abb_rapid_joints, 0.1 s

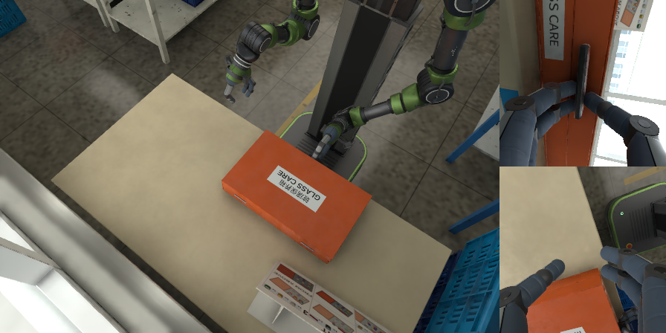R joints -1 -12 134 -10 -84 -166, 418 -234 987, 0 0 -100, -97 26 0, 40, tips 0 -29 146, 12 28 147, -12 28 147. L joints -57 -20 72 -134 -87 -41, 394 96 859, 99 0 -16, 16 0 99, 6, tips 0 9 144, 12 -14 147, -12 -14 147. Torso joints 690. Base. Camera 1031 268 1964, -37 -27 -89, -61 79 1
T_ROB_R: MoveAbsJ [-0.9,-11.7,134.5,-10.1,-84.1,-166.5], vmax, fine, tool0;
T_ROB_R: g_MoveTo 40.1;
T_ROB_R: Set_thumb [0.0,-29.1,145.6];
T_ROB_R: Set_index [11.5,28.0,146.8];
T_ROB_R: Set_middle [-11.5,28.1,147.0];
T_ROB_L: MoveAbsJ [-57.0,-20.4,72.0,-133.8,-87.4,-41.3], vmax, fine, tool0;
T_ROB_L: g_MoveTo 6.4;
T_ROB_L: Set_thumb [0.0,9.3,143.5];
T_ROB_L: Set_index [11.5,-14.3,146.9];
T_ROB_L: Set_middle [-11.5,-14.2,146.6];
Set_torso [689.9];
Set_base [0.0,0.0,0.0];

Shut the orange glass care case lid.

T_ROB_R: g_MoveTo 40.5;
T_ROB_R: Set_thumb [0.0,-29.5,145.6];
T_ROB_R: Set_index [11.5,28.1,146.7];
T_ROB_R: Set_middle [-11.5,28.3,146.9];
T_ROB_L: MoveAbsJ [-56.9,-20.4,72.1,-133.9,-87.3,-41.3], vmax, fine, tool0;
T_ROB_L: g_MoveTo 9.1;
T_ROB_L: Set_thumb [0.0,13.6,145.0];
T_ROB_L: Set_index [11.5,-13.3,146.7];
T_ROB_L: Set_middle [-11.5,-13.3,146.0];
Set_base [0.1,-0.1,0.0];
